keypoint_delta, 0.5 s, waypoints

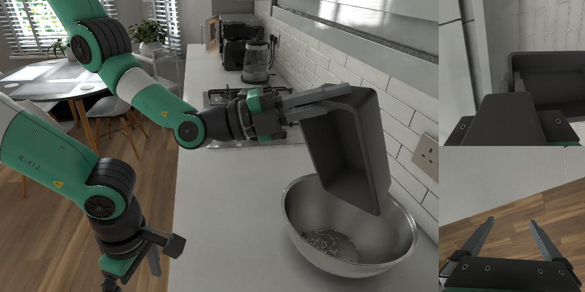R -142 473 272, 2 100 1, -33 1 -94, 80. L 182 156 389, 94 -31 -14, 31 95 -2, 10. Base. Camera 1454, -1 53 85, 100 1 0

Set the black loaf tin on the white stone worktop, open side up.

R501500500 L499501501496486497502505496 B500500500
